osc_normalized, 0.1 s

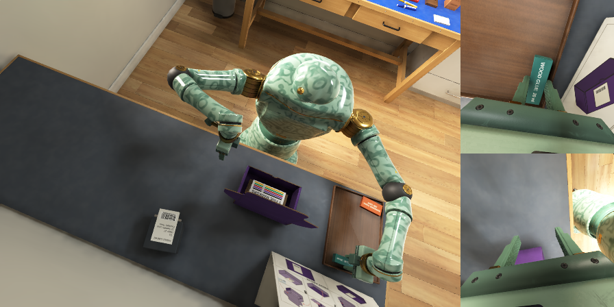R 470 -230 920, 0 2 -100, -100 1 0, 70. L 687 376 840, 0 0 -100, 100 2 0, 31. Base. Camera 848 -160 1780, -39 -5 -92, -36 93 10

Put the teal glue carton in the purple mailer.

[0.000, 0.000, 0.000, 0.000, 0.000, 0.000, -0.28, -0.078, -0.061, 0.082, 0.000, 0.000, 0.000, 0.52, 0.000, 0.000, 0.000]
